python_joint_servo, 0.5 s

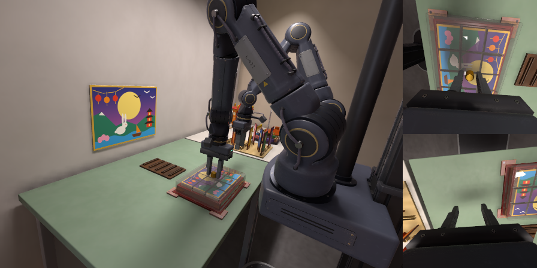R joints -20 32 -7 124 -30 33 37, 361 -130 117, 0 0 -100, -7 100 0, 53. L joints -11 41 4 125 -53 29 -22, 347 116 67, 0 0 -100, 100 6 0, 30. Torso joints 541. Base. Camera 27 704 404, 53 -80 -27, -81 -58 10
right.servo_j([-0.357, 0.562, -0.126, 2.156, -0.518, 0.575, 0.639])
right.gripper.move(0.053)
left.servo_j([-0.184, 0.723, 0.078, 2.190, -0.923, 0.501, -0.387])
left.gripper.move(0.030)
torso.move(0.541)
base.move(0.000, 0.000, 0.000)

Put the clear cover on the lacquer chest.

right.gripper.move(0.054)
left.servo_j([-0.149, 0.637, 0.141, 2.198, -0.847, 0.579, -0.464])
